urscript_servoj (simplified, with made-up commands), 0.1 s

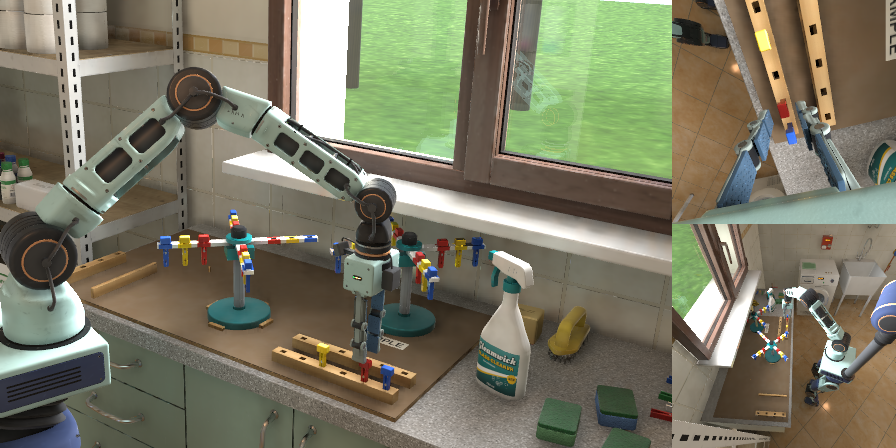R joints 6 45 -36 86 29 59 22, 519 -274 1005, 0 1 -100, 95 32 0, 36. Torso joints 430. Base. Camera -347 -1251 1695, 59 74 -33, 79 -61 4
servoj([0.1102, 0.7841, -0.6205, 1.4937, 0.5066, 1.0338, 0.3830])
rq_move(188)
set_torso([0.430])
set_base([0.000, 0.000, 0.0000])

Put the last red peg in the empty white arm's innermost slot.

servoj([0.1050, 0.8120, -0.6290, 1.5059, 0.5389, 1.0065, 0.3684])
set_torso([0.431])
